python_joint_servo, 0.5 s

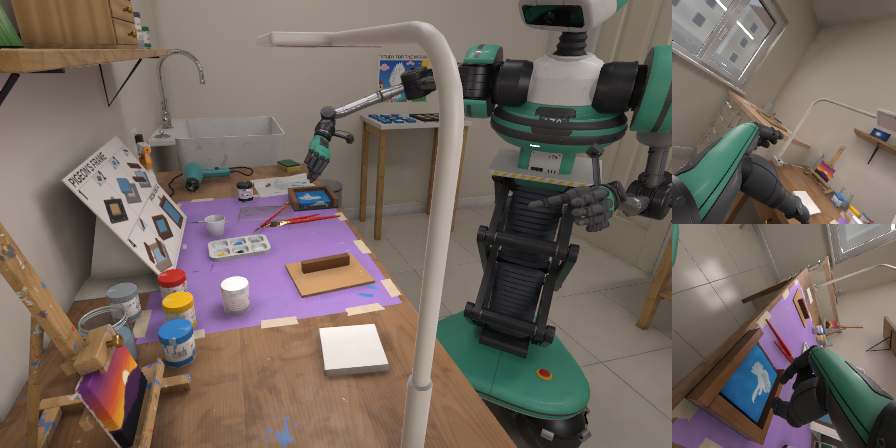R joints 103 133 -112 90 136 -51 -123, 212 -668 832, 36 -35 -87, 71 71 1, 11, tips 15 28 124, 15 66 125, 6 43 74, -10 40 65, -21 39 59. L joints -11 10 -21 130 -36 -15 105, 475 44 963, 65 -75 -12, -74 -58 -35, 96, tips 15 12 123, 21 -106 124, 4 -106 125, -13 -107 122, -28 -104 102. Torso joints 225. Base. Camera 1264 31 1223, -79 -45 -41, -50 87 1
right.servo_j([1.790, 2.330, -1.961, 1.562, 2.382, -0.895, -2.154])
right.gripper.move(0.011)
right.move_thumb(0.015, 0.028, 0.124)
right.move_index(0.015, 0.066, 0.125)
right.move_middle(0.006, 0.043, 0.074)
right.move_ring(-0.010, 0.040, 0.065)
right.move_little(-0.021, 0.039, 0.059)
left.servo_j([-0.195, 0.180, -0.365, 2.276, -0.624, -0.257, 1.835])
left.gripper.move(0.096)
left.move_thumb(0.015, 0.012, 0.123)
left.move_index(0.021, -0.106, 0.124)
left.move_middle(0.004, -0.106, 0.125)
left.move_ring(-0.013, -0.107, 0.122)
left.move_little(-0.028, -0.104, 0.102)
torso.move(0.225)
base.move(0.000, 0.000, 0.000)

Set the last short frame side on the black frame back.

right.servo_j([1.633, 2.160, -1.899, 1.846, 2.265, -0.582, -1.830])
right.gripper.move(0.012)
right.move_index(0.015, 0.065, 0.126)
right.move_middle(0.006, 0.044, 0.075)
right.move_ring(-0.010, 0.040, 0.066)
right.move_little(-0.021, 0.039, 0.060)
left.servo_j([-0.195, 0.178, -0.365, 2.272, -0.625, -0.254, 1.835])
